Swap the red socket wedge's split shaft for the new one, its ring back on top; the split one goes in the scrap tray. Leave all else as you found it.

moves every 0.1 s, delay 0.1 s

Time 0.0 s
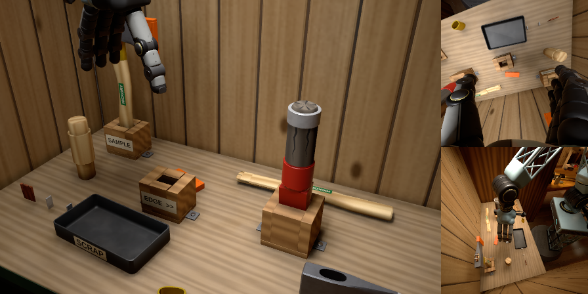C530 R456563429500600500429500571152t500408676i530590678m500590678r470590678e438427336

hold
R502498499t500503500i500497500m500497500r500497500
R505495498t500507500i500493500m500493500r500493500
R513492496t500510500i500490500m500490500r500490500
R522491492t500510499i500490499m500490499r500490499
R533492488t500509499i500490499m500490499r500490499
R543494485t500508500i500490500m500490500r500490500
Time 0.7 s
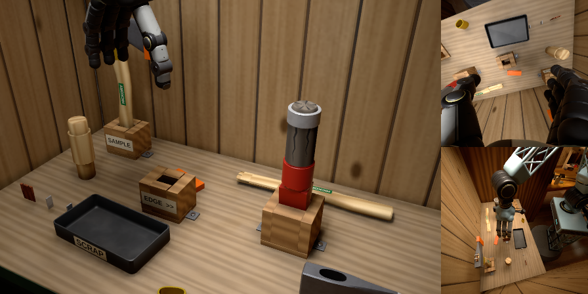C530 R461560428500600500429500570139t500418676i530579678m500579678r470579678e439427334

R548495483501500501500t500507500i500489500m500489500r500489500
R550496482t500507500i500489500m500489500r500489500
R551496481501501501500t500507500i500489500m500489500r500489500
R551497482t500507499i500489500m500489500r500489500
R551498482t500508499i500488500m500488500r500488500
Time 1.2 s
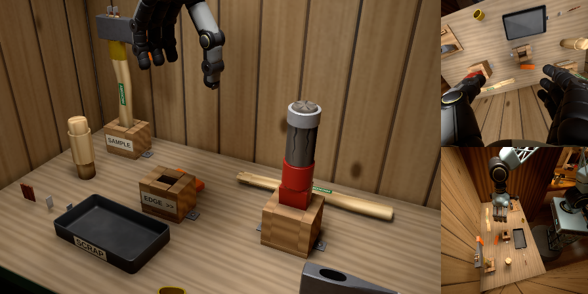C530 R482557420499600501429499570114t500427676i530565678m500565678r470565678e445426330

R551498482501500500500t500509499i500488500m500488500r500488500
R551498482t500509500i500495500m500495500r500495500
R551498483501500500500t500510500i500495500m500495500r500495500
R550499483t500511500i500496500m500496500r500496500
R550500482501500501500t500511500
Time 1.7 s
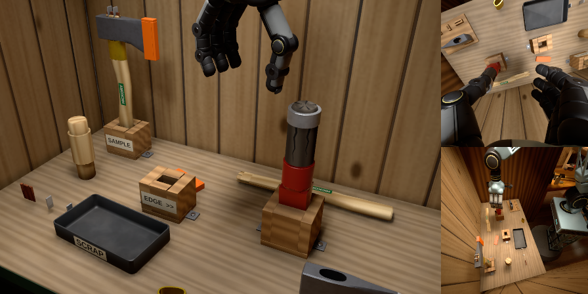C530 R511556411498600503429497571087t500440676i530550678m500550678r470550678e454428329

R545502483t500504500i500496500m500496500r500496500
R538504486t500517498i500489499m500489499r500489499
R526505492t500502500i500499500m500499500r500499500
R515506495t500506500i500499500m500499500r500499500
R507505497t500496501i500505501m500505501r500505501
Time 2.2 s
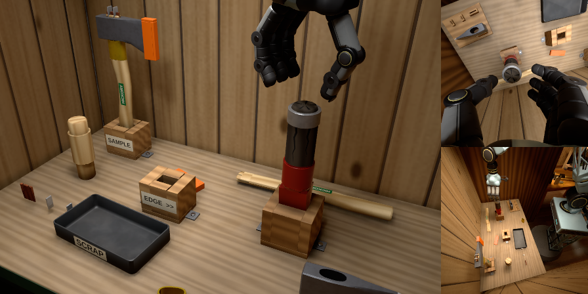C530 R531557404496600504429495571065t500453675i530542678m500542678r470542678e464432329

hold
Ri500503500m500503500r500503500
hold
hold
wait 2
R499505500
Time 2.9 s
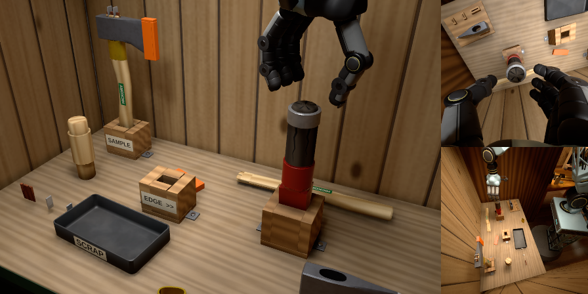C530 R533559403497600503429495571072t500451676i530546678m500546678r470546678e465432329

R499510500t500502500i500498500m500498500r500498500
R499519500t500505500i500495500m500495500r500495500
R499523500t500509500i500491500m500491500r500491500
R499522499t500511500i500489500m500489500r500489500
R500515499t500512500i500488500m500488500r500488500
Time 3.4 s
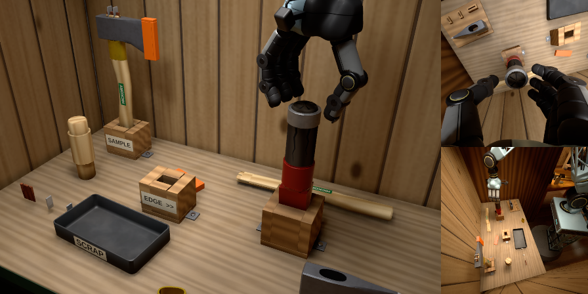C530 R533567403497600503429495571061t500457676i530541678m500541678r470541678e467434331

R500507499t500512500i500488500m500501500r500488500
Rt500512500i500489500m500502500r500489500
Rt500509497i500497499m500493498r500497499
Rt500521492i500492497m500480496r500492497
Rt500533484i500486494m500471493r500486494
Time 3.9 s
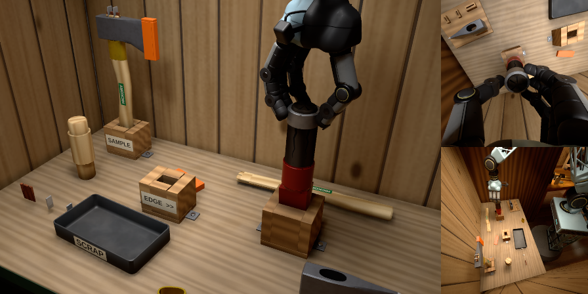C530 R533569403497600503429495571048t500469676i530527678m500540678r470527678e469435332

Rt500534484i500486495m500470492
Rt500536483i500484495m500464490r500485495
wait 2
Rr500487496
R500499500
R500496500
R500492500
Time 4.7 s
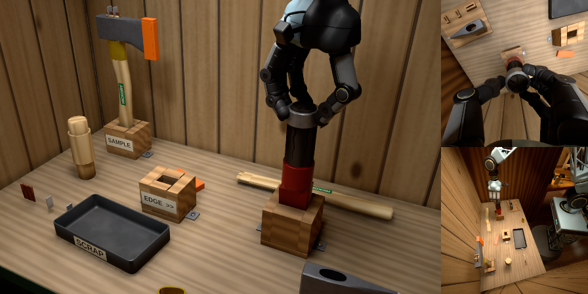C530 R533570403497600503429495571046t500471674i530523676m500540678r470522676e469435332

R500487500
R500483500
R500481500
R500480500
R500483500
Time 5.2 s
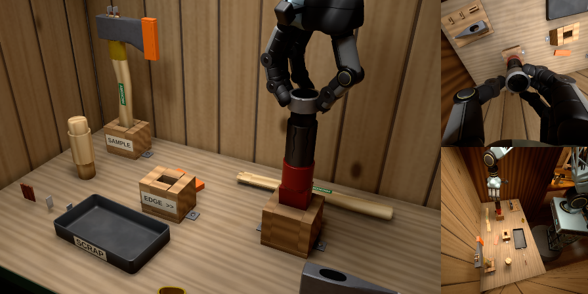C530 R533563403497600503429495571046t500471674i530523676m500540678r470522676e467433330

R500488500
R500494500
hold
R500501500
R500501500
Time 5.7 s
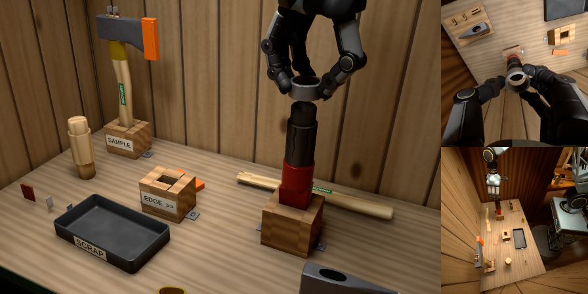C530 R533558403497600503429495571046t500471674i530523676m500540678r470522676e465432329

hold
R499497499
R498493499
R493491495
R485493489
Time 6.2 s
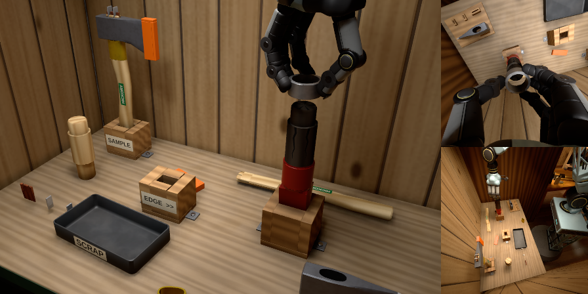C530 R532557403497600504429495571046t500471674i530523676m500540678r470522676e464432328

R475500481
R467508475501500501500
R462517472
R461523471
R462529474500500502500
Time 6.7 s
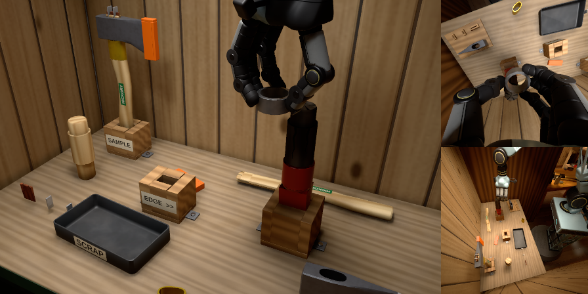C530 R518560392496600505429494571046t500471674i530523676m500540678r470522676e455426321

R467535477501500502500
R473542480
R478547483e508505511
R483550488
R489553492
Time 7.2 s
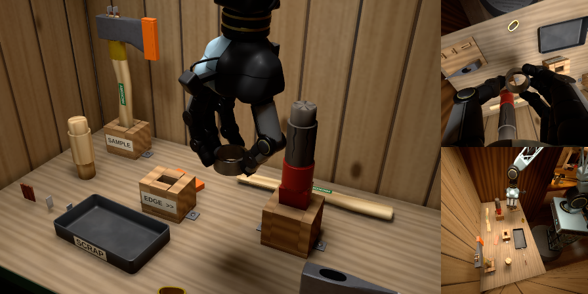C530 R503581381495600506430492571046t500471674i530523676m500540678r470522676e453426319

R494554495
R497555497t500535485m500463489
R498554499
R500554500
R500551500
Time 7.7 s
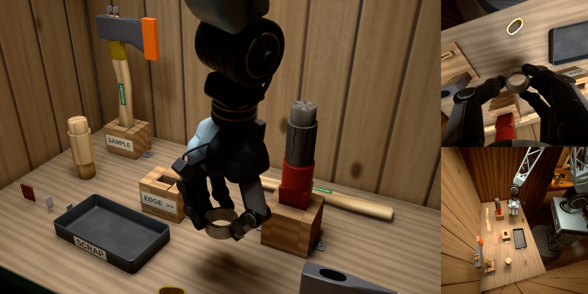C530 R501609379494600505430492571046t500471674i530523676m500540678r470522676e469436333

R500546500
R500537500
R500527500
R500519500
R500513499
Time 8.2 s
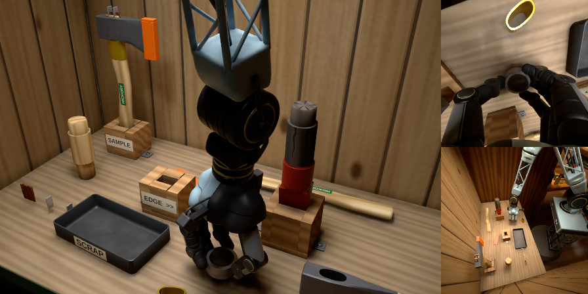C530 R501629379494600505430492571046t500471675i530523676m500540678r470522676e484449344

R500508499
hold
R500501500
hold
hold
R500502500t500518494i500493498m500481496r500494498
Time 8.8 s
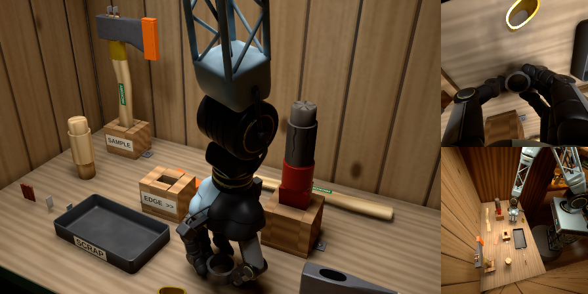C530 R501631379494600505430492571046t500471675i530523676m500540678r470522676e486452346

R500503500t500500499i500499500m500499500r500499500
Rt500499500i500501500m500501500r500501500
hold
Rt500501500i500501500m500501500r500501500
Rt500499500i500501500r500501500
Rt500495500i500505500m500504500r500506500
Rt500489501i500515501m500508500r500516501
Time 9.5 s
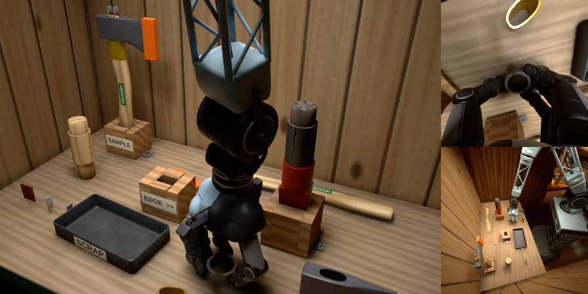C530 R501632379495600506430492571051t500468674i530525676m500543678r470524676e486452346

Rt500483501i500522501m500511499r500523501
Rt500480501i500517501m500508499r500517501
Rt500480501i500508501m500503500r500508501
R500499500t500483501i500501500m500499500r500501501
R500494500i500499500m500497500
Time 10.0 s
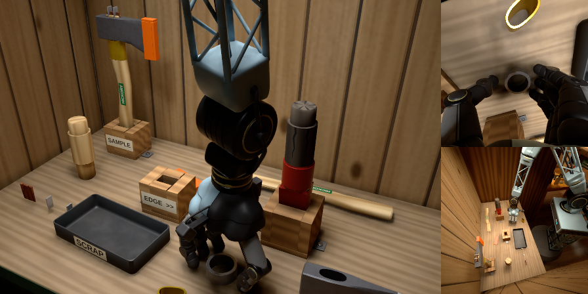C530 R501631379495600505430493571077t500452675i530546678m500553678r470545678e485452347

R500484500t500494501m500497500
R499472499t500505500m500497500
R499461500t500509500m500497500e474473481
R500452500t500509500m500497500e467469477
R501446501m500497500
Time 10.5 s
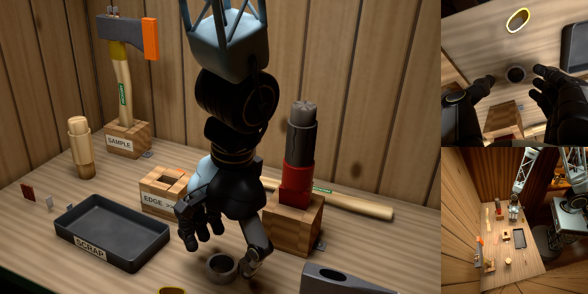C530 R500621379495600506430492571078t500447676i530545678m500549678r470545678e479445341

R500443500m500497500
R500443500m500497500
R500443500
R502443501
R506444504
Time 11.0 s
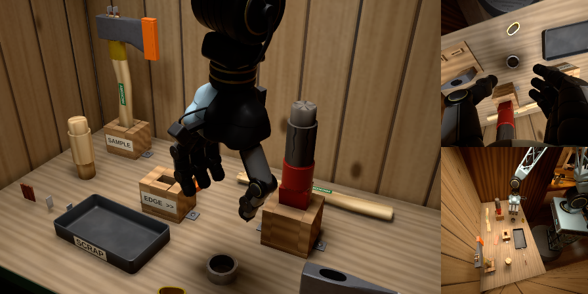C530 R500590379495600506430492571069t500453676i530545678m500545678r470545678e460429325

R513448509
R523456517
R533466523499500500500
R540476529
R544483532498500499500
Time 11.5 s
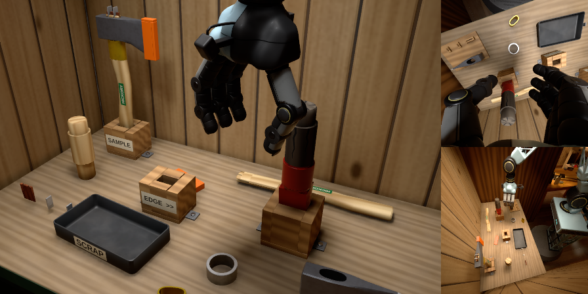C530 R511568386495600505429493571069t500453676i530545678m500545678r470545678e452425318

R545488532
R541492530
R534497524500501499500e519514521
R524504517e514512518
R513512510e511509512
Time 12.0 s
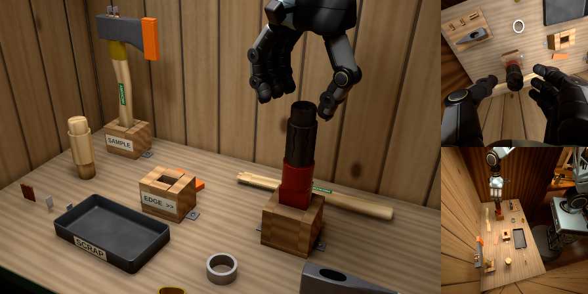C530 R529563400495600503430495571069t500453676i530545678m500545678r470545678e464432328

R505521504t500503500i500497500m500497500r500497500
R502528501t500507500i500494500m500493500r500493500
R500529500t500510500i500490500m500490500r500490500
R500522500t500511500i500489500m500489500r500489500
R499513499t500512500i500488500m500493500r500488500
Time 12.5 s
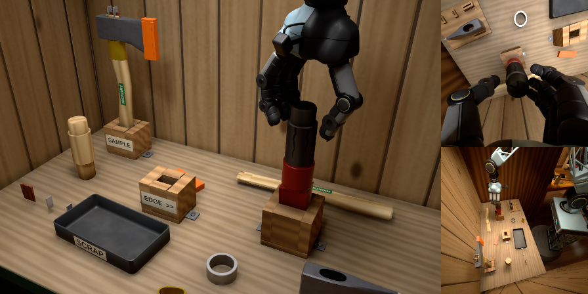C530 R533575403496600503430495571056t500459676i530538678m500539678r470537678e470436334

Rt500512500i500488500m500501500r500488500
R500502499t500512500i500488500r500489500
Rt500507498i500498499m500493499r500498499
Rt500519492i500493497m500482496r500493496
Rt500532484i500488494m500473493r500486493
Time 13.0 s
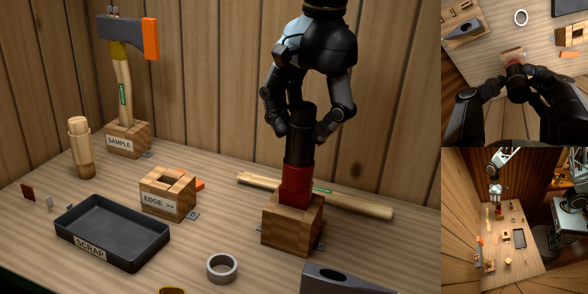C530 R533577403496600504430495571045t500471676i530524677m500539678r470524678e471437335

Rt500534482i500486494m500472492r500485494
Rt500536482i500487496m500467491r500483495
Rt500535483i500492498m500466491
Ri500494499
Ri500496499m500466490
R500498500499500499500
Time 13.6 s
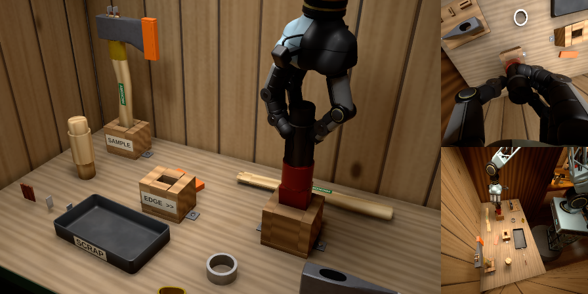C530 R533577403496600504430494571042t500474674i530514674m500539678r470521676e471437335

hold
hold
R500498499
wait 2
R500493500
R500487500
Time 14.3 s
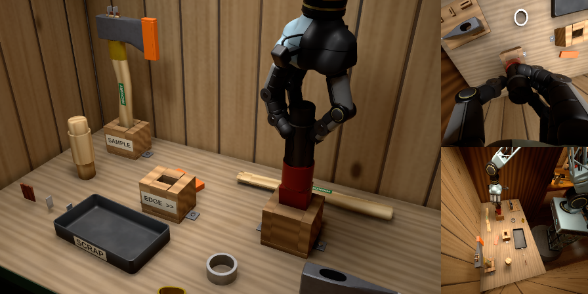C530 R533577403496600504430495571042t500474674i530514674m500539678r470521676e471437335

R500479500
R500474499
R500467499
R500468499
R500473499
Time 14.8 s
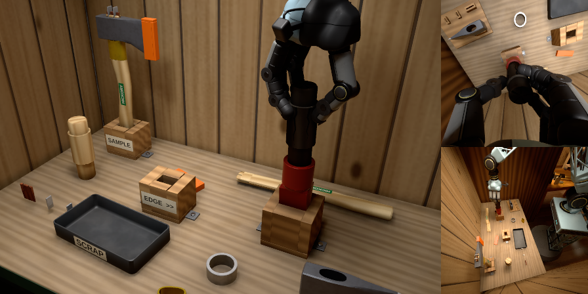C530 R533567403497600503430495571042t500474674i530514674m500539679r470521676e468435332

R500483499
R500497500
hold
Rm500465489
hold
